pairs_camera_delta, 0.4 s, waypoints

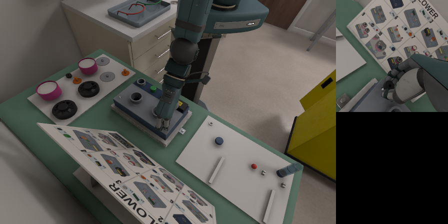R -5 37 546, -6 58 81, -44 72 -54, 17, tips 15 30 125, 25 61 126, 6 64 125. Base. Camera 563, 6 -58 -81

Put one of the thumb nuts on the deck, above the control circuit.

position x=-1 y=+4 z=+2 rotation rx=-2.0 ry=-0.8 rz=+0.4 grip=-15 thumb thumb_x=+3 thumb_y=+15 thumb_z=-4 index index_x=-2 index_y=-8 index_z=-3 middle middle_x=-1 middle_y=-6 middle_z=-2 | base forward=+0 left=+0 turn_left=+0.0
